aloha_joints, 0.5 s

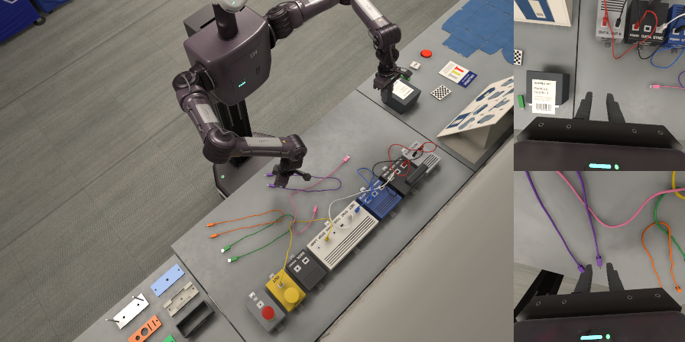R joints 98 19 -123 91 -73 17 -52, 427 -138 74, -24 -16 -96, 51 -86 1, 26. L joints 114 73 -113 98 -75 0 -65, 515 412 212, 25 0 -97, 0 -100 0, 26. Torso joints 760. Base. Camera 946 -539 1438, -40 24 -88, 67 74 -10
[1.983, 1.277, -1.979, 1.719, -1.304, 0.002, -1.143, 0.24, 1.710, 0.340, -2.148, 1.596, -1.270, 0.293, -0.904, 0.24, 0.760, 0.000, 0.000, 0.000]

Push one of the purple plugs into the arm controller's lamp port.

[1.986, 1.277, -1.978, 1.720, -1.308, 0.004, -1.142, 0.24, 1.679, 0.277, -2.203, 1.540, -1.316, 0.377, -0.970, 0.24, 0.759, 0.000, 0.000, 0.000]
